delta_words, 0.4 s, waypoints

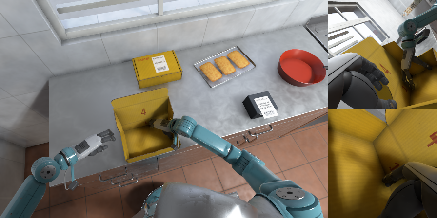R -4 861 303, -2 100 2, -85 -3 53, 96, tips 15 -11 123, 21 104 125, 9 103 126. L -211 703 199, 36 87 34, -63 50 -60, 32, tips 15 -24 125, 21 -70 125, 4 -71 125. Base. Camera 1777, 1 89 45, 100 -1 0

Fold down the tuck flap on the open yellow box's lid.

R right 42 down 9 away 96 tipnear 1 cw 1 tipright 1t500498499i500502500m493499500 L right 52 up 45 away 75 tipnear 2 ccw 7 tipleft 2 close 1t500500500i500500500m500500500 B500500500
